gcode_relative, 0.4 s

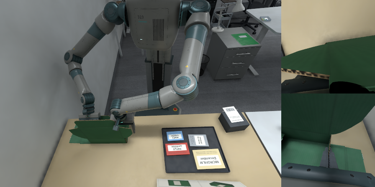R 642 -306 20, 61 16 -77, 26 -97 1, 2. L 566 -80 60, 0 0 -100, 25 -97 0, 90. Base. Camera 924 197 883, -62 -25 -74, -28 96 -9

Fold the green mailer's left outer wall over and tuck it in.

T1 G91 G1 X0.0 Y0.0 Z0.0 A0.0 B0.0 C0.0 S0.1
T2 G91 G1 X-0.2 Y0.1 Z-3.8 A-0.4 B-0.1 C0.0 S34.4
